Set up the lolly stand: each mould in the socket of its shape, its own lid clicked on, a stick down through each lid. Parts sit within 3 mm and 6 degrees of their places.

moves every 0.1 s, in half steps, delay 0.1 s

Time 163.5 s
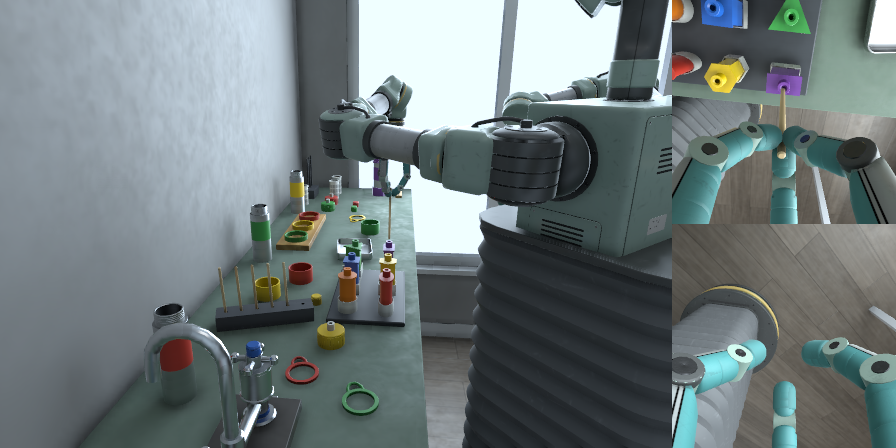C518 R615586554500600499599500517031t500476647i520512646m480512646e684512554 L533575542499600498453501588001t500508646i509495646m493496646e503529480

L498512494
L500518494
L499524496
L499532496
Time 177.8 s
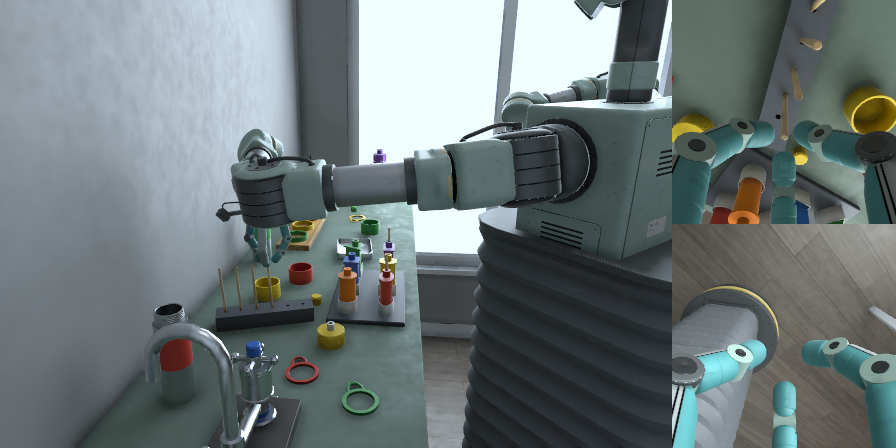C518 R615586554500600499599500517031t500476647i520512646m480512646e684512554 L459600490500600499415501553016t500516646i514492645m487492645e474545421

Lt500497501i499501502m501501502
Lt500496500i497502501m503502501
L502500499t500495500i496502500m504502500
L502498499t500495500i495503500m505503500
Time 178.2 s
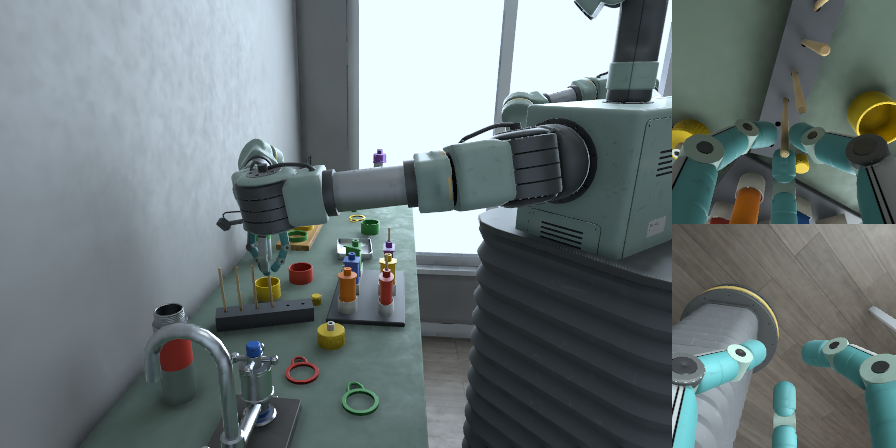C518 R615586554500600499599500517031t500476647i520512646m480512646e684512554 L459604490500600499415501553010t500512646i512493647m488493647e474547421

Lt500495500i495503500m505503500
Lt500495500i495503500m505503500
Lt500498499i497502498m503502498
Lt500495496i493504494m508504494
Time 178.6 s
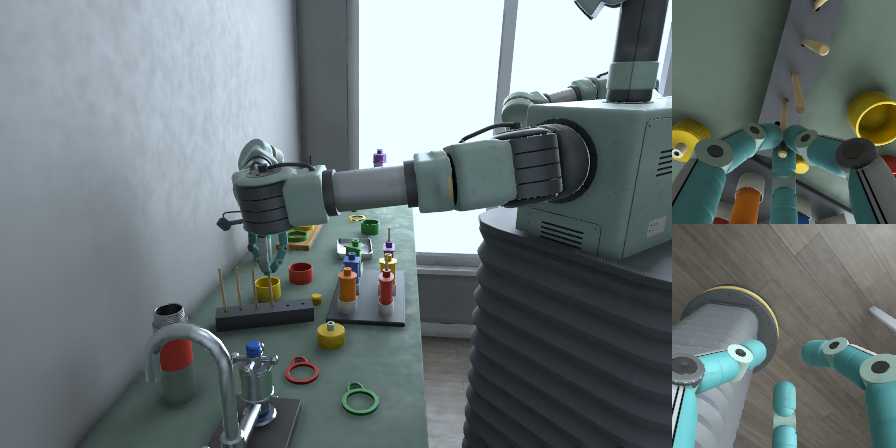C518 R615586554500600499599500517031t500476647i520512646m480512646e684512554 L459604490500600500415500553003t500508648i509495648m491495648e474547421

L501486498i492504494
L501462498i493504496
L506428500t500495498m506504497
L518398503
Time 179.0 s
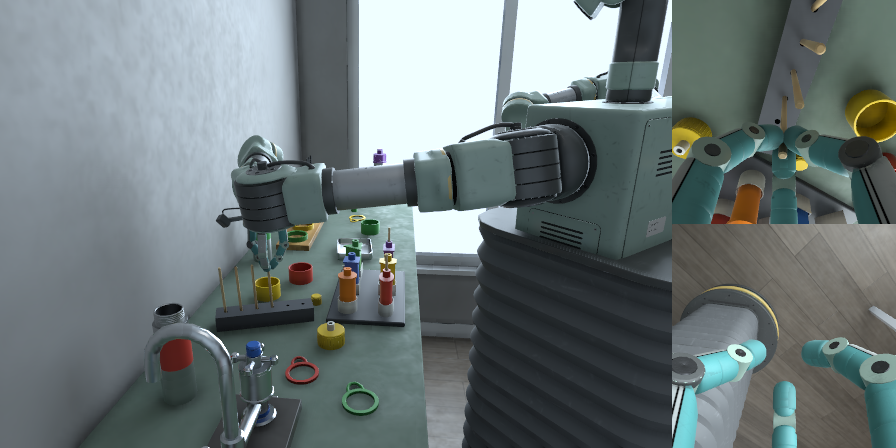C518 R615586554501600499599500517031t500476647i520512646m480512646e684512554 L459601490500600500415500553002t500508646i508496646m492495646e474546421

L539386514501500502500
L567394525499500502500
L596416538
L614440545
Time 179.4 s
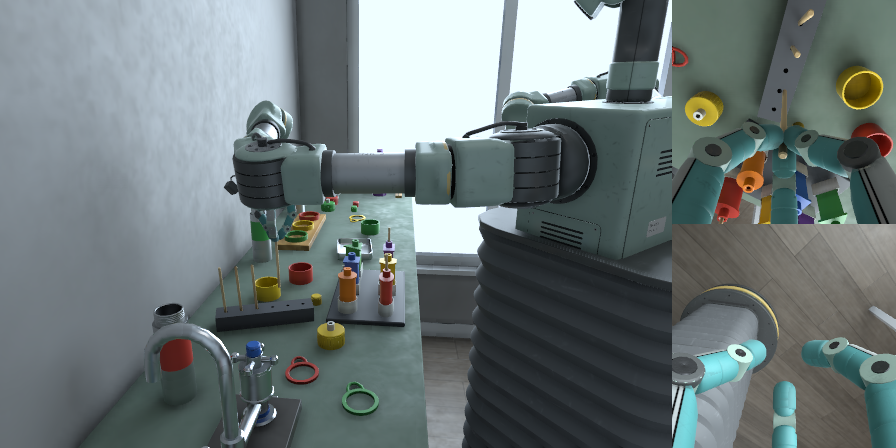C518 R615586554501600499599500517031t500476647i520512646m480512646e684512554 L466584492499600500415500553002t500508646i508496647m492496647e474538422

L626460550498500501500
L630472551e516498579
L632478550498500501500e521494583
L632480550e525494589
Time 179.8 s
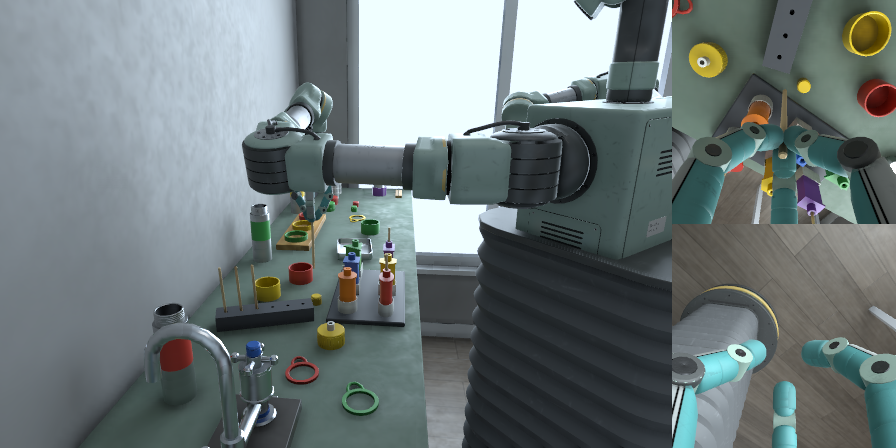C518 R615586554500600499599500517031t500476647i520512646m480512646e684512554 L487577501498600499415499553002t500508646i508496647m492496647e475534432

L632480550498500501500e533490595
L632480550
L630484549
L626486548498500501500e550484598
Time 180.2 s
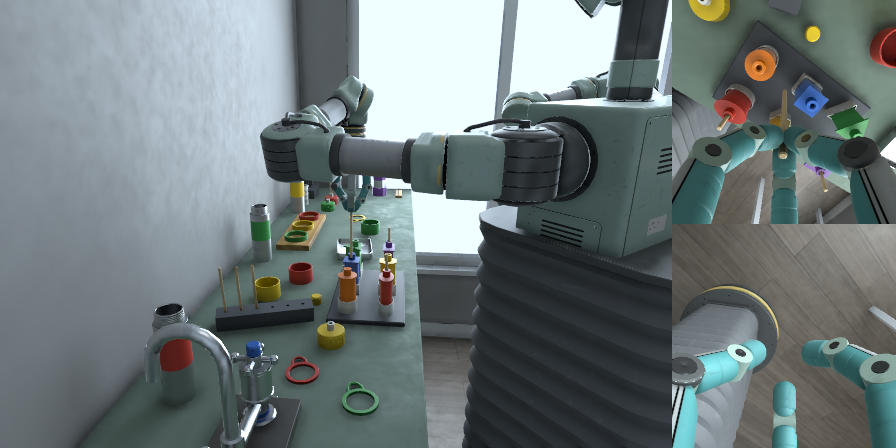C518 R615586554501600499599500517031t500476647i520512646m480512646e684512554 L509574510498600497415499553002t500508646i508496647m492496647e480533448

L612494543
L588504533
L559508519
L529506508
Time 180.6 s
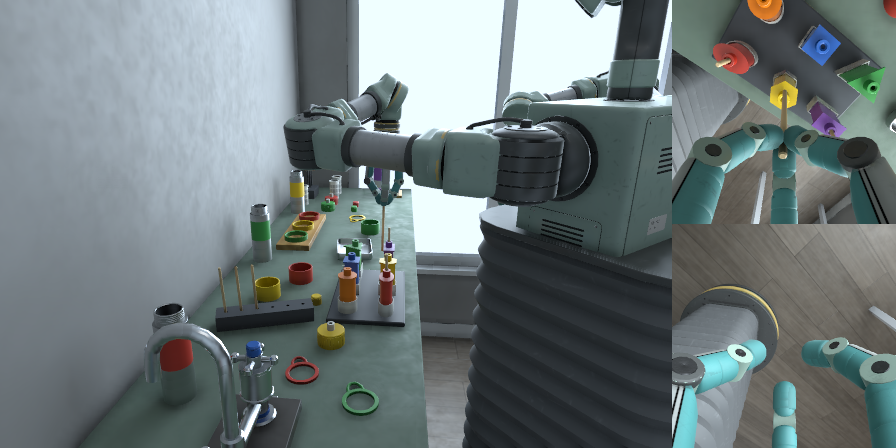C518 R615586554500600499599500517031t500476647i520512646m480512646e684512554 L527574517497600497415499553002t500508646i508496647m492496647e488531462

hold
hold
hold
hold
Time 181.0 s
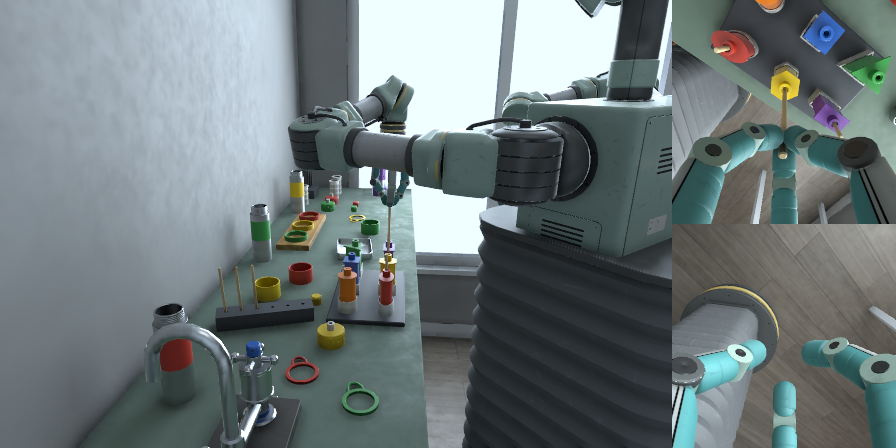C518 R615586554500600499599500517031t500476647i520512646m480512646e684512554 L530574518497600497415500553002t500508646i508496647m492496647e490532465

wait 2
L499498496
hold
L498498494
L499498496
Li493503496m507504496
hold
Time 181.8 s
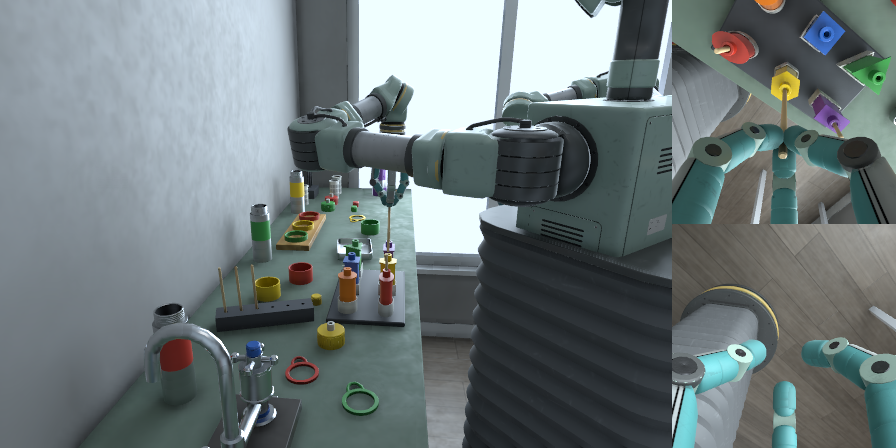C518 R615586554500600499599500517031t500476647i520512646m480512646e684512554 L529574518498600497415500553002t500508646i508496647m492496647e490532465

hold
L499502496502500499500
L498506494503500497500
L498512494
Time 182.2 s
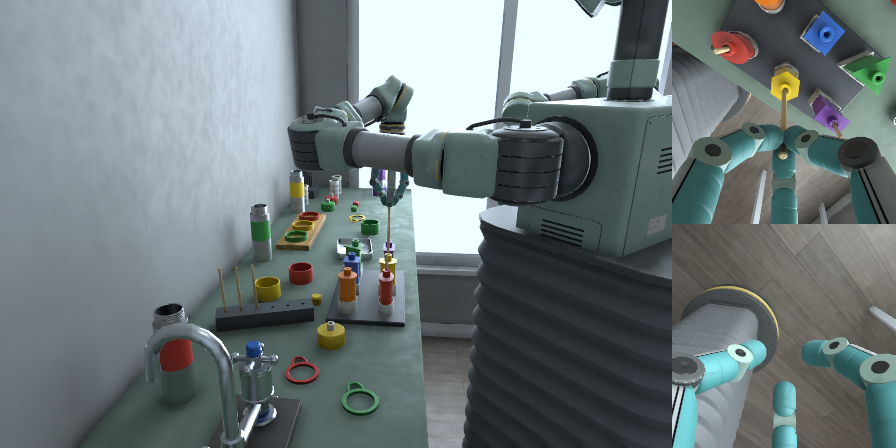C518 R615586554500600499599500517031t500476647i520512646m480512646e684512554 L529575518498600497415500553002t500508646i508496646m492496647e490532465

L499518496
L499524498
L501532498
L501544498
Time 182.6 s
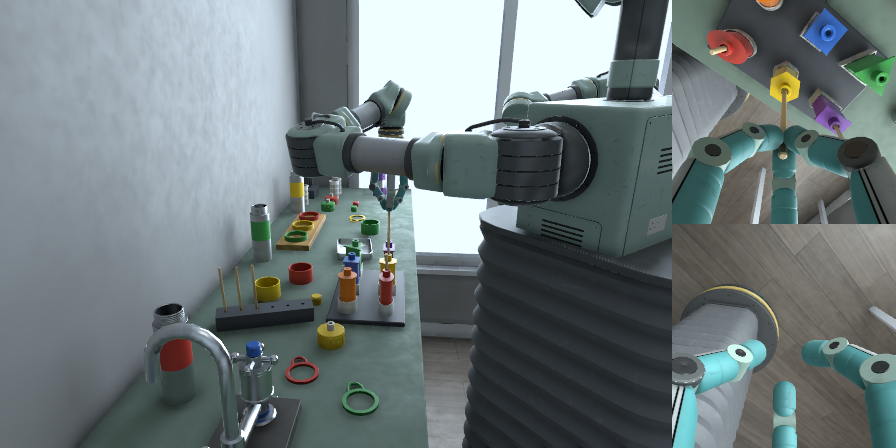C518 R615586554500600499599500517031t500476647i520512646m480512646e684512554 L529578518499600498415500553002t500508646i508496646m492496647e489535464

L499556496
L499568496
L499572496
L501570498
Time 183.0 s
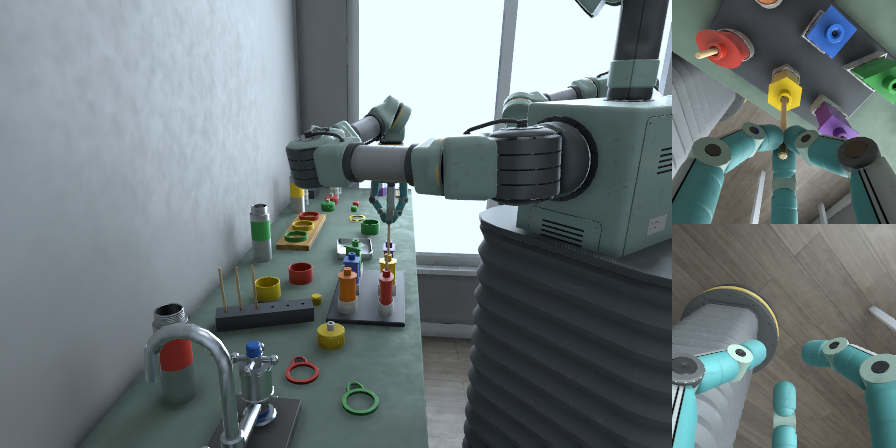C518 R615586554500600499599500517031t500476647i520512646m480512646e684512554 L529587518499600498415500553002t500508646i508496646m492496647e489541463

L501564498
L501552498
L499538498
L499524496
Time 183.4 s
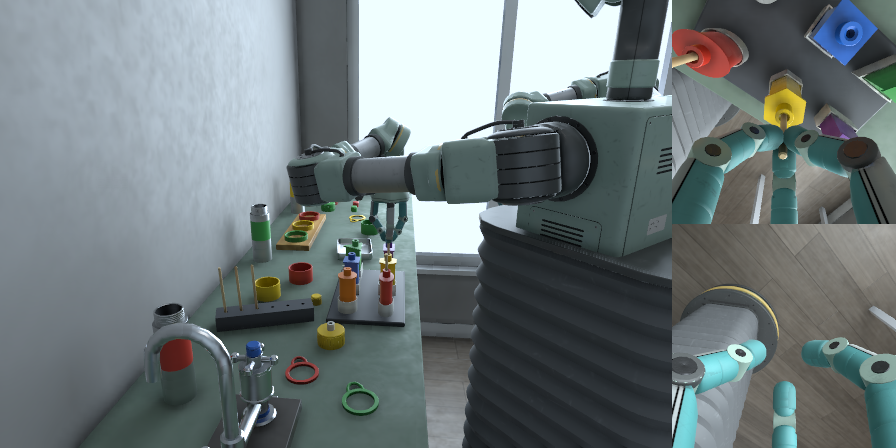C518 R615586554500600499599500517031t500476647i520512646m480512646e684512554 L529598518499600498415500553002t500508646i508496646m492496647e489549462

L501514496
L501508496
hold
hold
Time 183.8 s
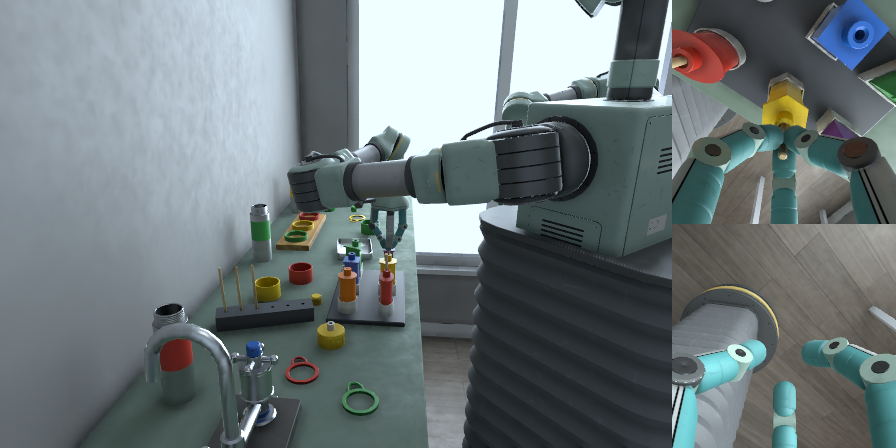C518 R615586554500600499599500517031t500476647i520512646m480512646e684512554 L529602517499600498415500553001t500508646i508496646m492496646e489551462

L499502498t500496498i495502498m505503497
Lt500499499i498501499m502501499
Lt500501500i501500500m499500500
L501498498t500502500i502499500m498499500
L501472498t500503500i503498500m497498500
L497442497t500504500i504498500m496498500
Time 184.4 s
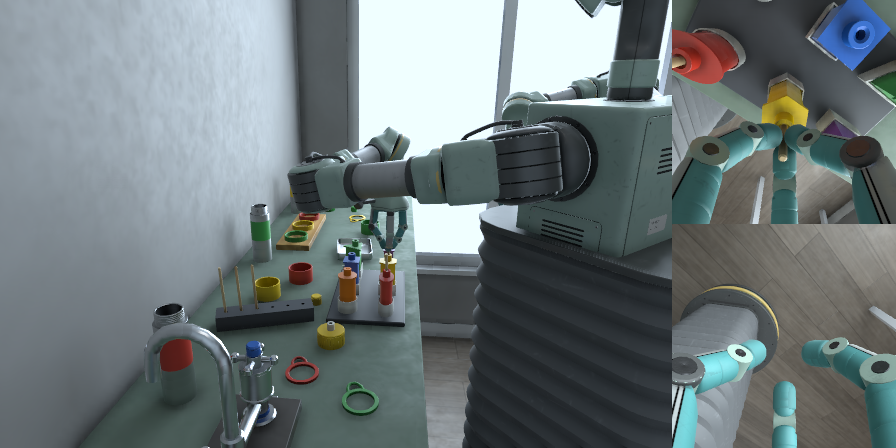C518 R615586554500600499599500517031t500476647i520512646m480512646e684512554 L529602518499600498415500553005t500510646i510495647m490495647e489551462

L476414488t500506500i504497500m496497500
L448408477i503498500m497498500
L413426464t500507500i505497500m495497500
L388454455502500499500e455468421
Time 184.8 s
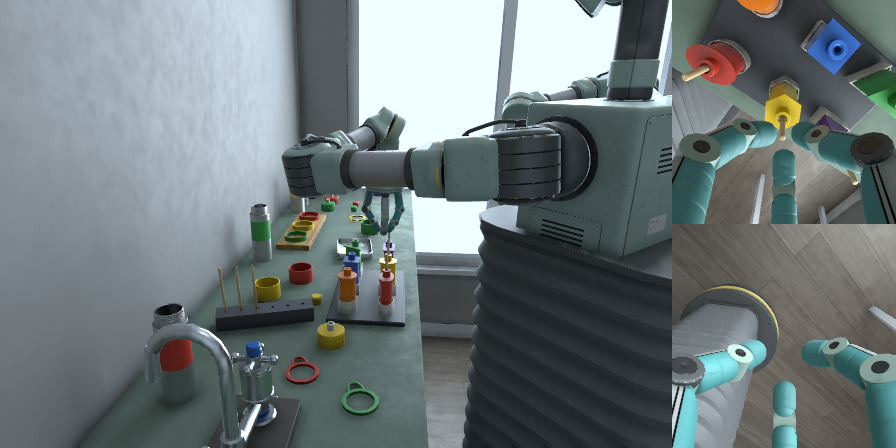C518 R615586554500600499599500517031t500476647i520512646m480512646e684512554 L524589516499600498415500553015t500516646i514492646m486492646e487543460

L371482447e456488410
L366496444t500501500
L364502445
L367504446
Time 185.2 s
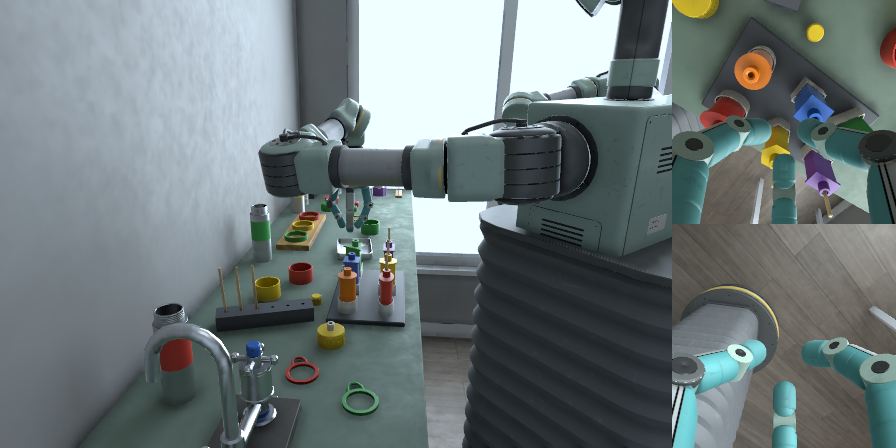C518 R615586554500600499599500517031t500476647i520512646m480512646e684512554 L503586508499600499415500553023t500520646i517490646m483490647e479539445

L367504448
L369506447
L367506446502500499500
L367506446
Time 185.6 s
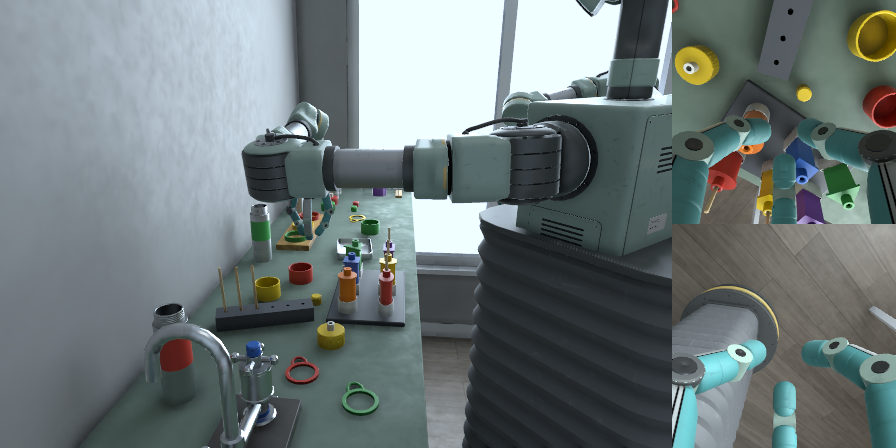C518 R615586554500600499599500517031t500476647i520512646m480512646e684512554 L480587499499600499415500553024t500520646i517490646m483490647e475537431

L369508447
L378512449
L401516459
L429518470
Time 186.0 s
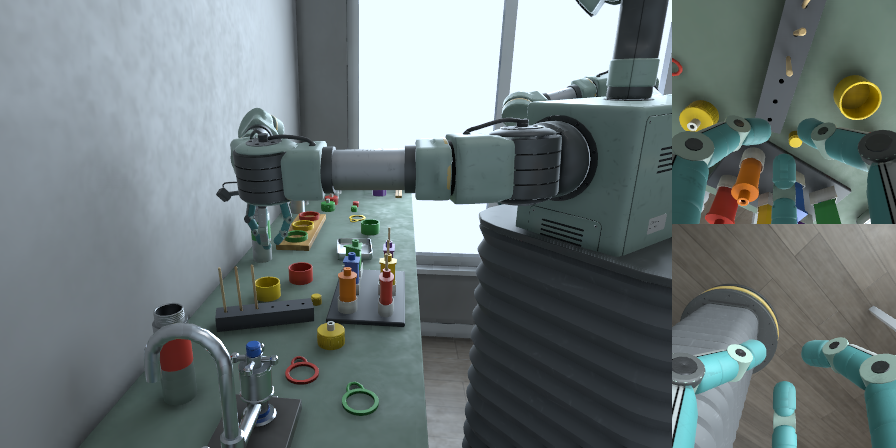C518 R615586554500600499599500517031t500476647i520512646m480512646e684512554 L458589491500600500415500553024t500520646i517490646m483490647e474536422

L460514482
L483508490501500502500
L497500497
hold
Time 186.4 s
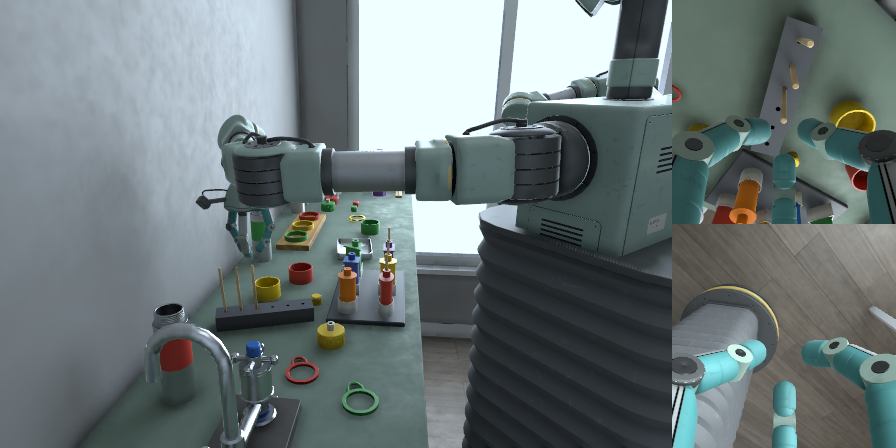C518 R615586554500600499599500517031t500476647i520512646m480512646e684512554 L450592488500600500415500553024t500520646i517490646m483490647e473537421

hold
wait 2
L504496501
L506496500
hold
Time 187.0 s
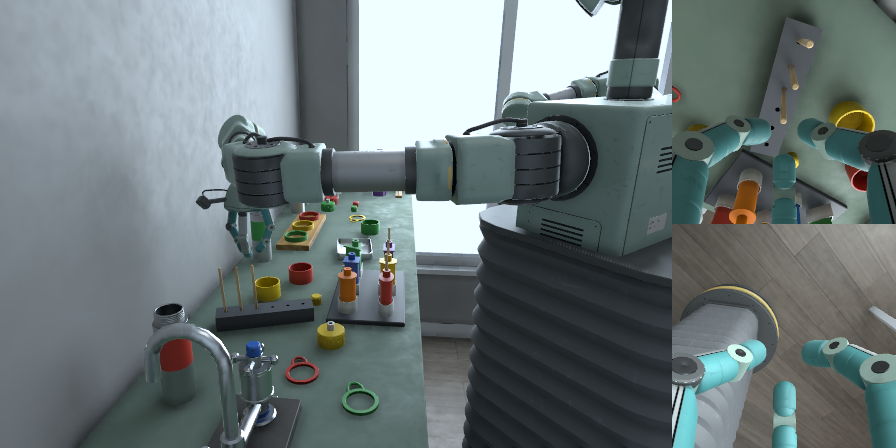C518 R615586554500600499599500517031t500476647i520512646m480512646e684512554 L450592488500600500415500553024t500520646i517490646m483490647e473537421

hold
hold
L501516498503500497500t500497500i498501500m502501500
L501534498505500495500t500497499i496502498m504502498
L501552496t500498500i498501500m502501500
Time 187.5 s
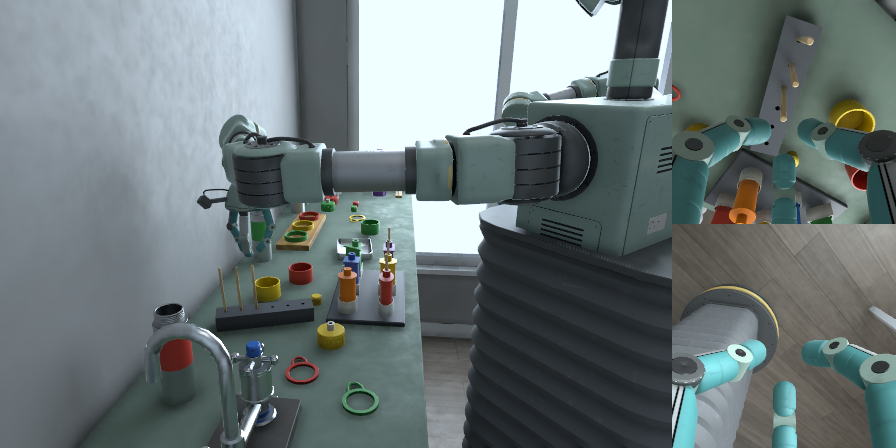C518 R615586554500600499599500517031t500476647i520512646m480512646e684512554 L451592488500600501415500553023t500520646i517490646m483490647e473537421

L501554498503500495500t500498499i497502499m503502499
L501548498t500498501i499500501m501500501
L502536499t500496501i497502501m503502501
L504520499m503502501
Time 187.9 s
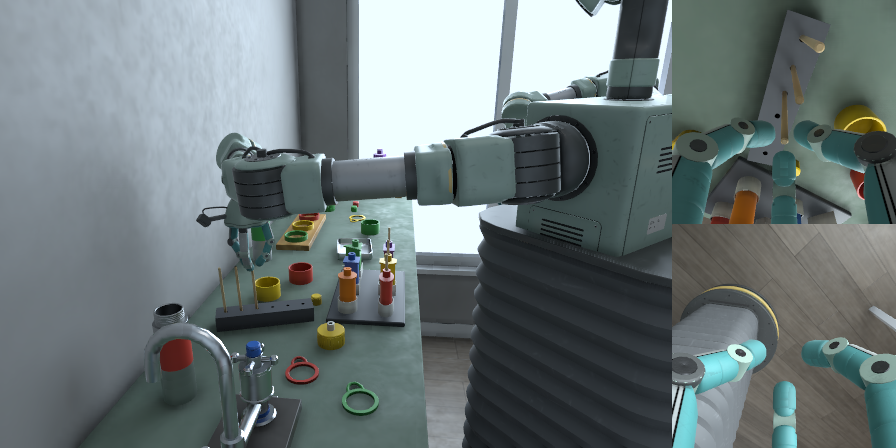C518 R615586554500600499599500517031t500476647i520512646m480512646e684512554 L451601488503600502415501553016t500517646i514492646m486492646e474542420

Lt500495500i496502500m504502500
Lt500494500i495503500m505503500
Lt500494500i495503500m505503500
Lt500494500i495503500m505503500
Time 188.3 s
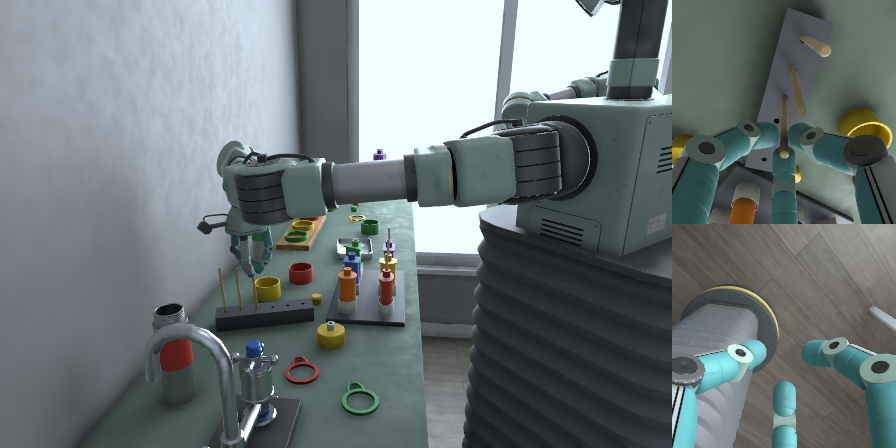C518 R615586554500600499599500517031t500476647i520512646m480512646e684512554 L451604488503600502415502553007t500511647i510494647m490494647e474544420

Lt500498499i498501499m502501499
Lt500496497i494503496m506503496
Lt500494496i492505494m508505494
L502484499
